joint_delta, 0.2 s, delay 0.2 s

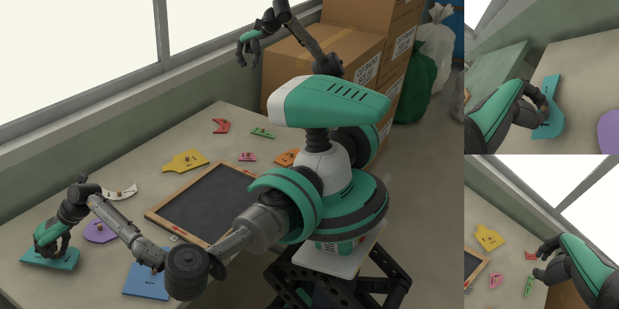R joints 138 44 -62 96 -91 115 -129, 464 -177 360, 0 -1 -100, 100 0 0, 22, tips 15 28 125, 24 65 125, 6 66 125, -10 40 66, -21 39 60. L joints 96 85 -71 91 59 -77 55, 549 579 46, 1 0 -100, -66 -75 0, 7, tips 15 -35 124, 24 -56 126, 6 -58 125, -10 -40 61, -21 -39 56. Torso joints 133. Base. Camera -286 948 891, 49 -68 -55, -81 -59 1

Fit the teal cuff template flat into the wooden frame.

R500500500500500500500499t500500500i500500500m500500501r500500500l500500500 L511534538610559484434493t501493498i499504499m500504499r500499497l500498497 B500500500
